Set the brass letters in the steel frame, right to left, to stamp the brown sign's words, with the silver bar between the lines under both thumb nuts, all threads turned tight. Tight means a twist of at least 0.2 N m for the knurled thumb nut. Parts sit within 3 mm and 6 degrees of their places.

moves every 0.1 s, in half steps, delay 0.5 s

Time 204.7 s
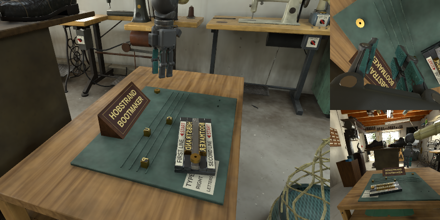C531 R496574447497600497556499417040e585488527

hold
hold
hold
R500500500
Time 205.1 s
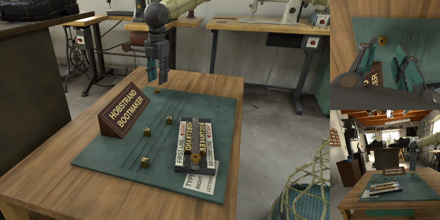C531 R491590464501600499586499449040e585500532

hold
R499508502
R499524504
R499534504500498500494
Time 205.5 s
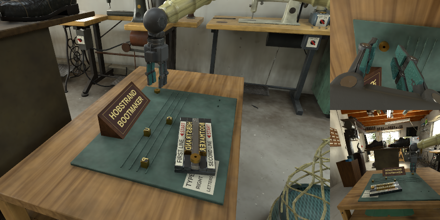C531 R491592465501600500587499451040e585500532

R499530502
R500520500
R501510498
R501504498
R500502500
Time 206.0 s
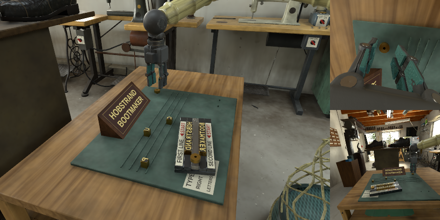C531 R491595465501600500587499451040e584502531

R502500501500500500487
hold
hold
hold
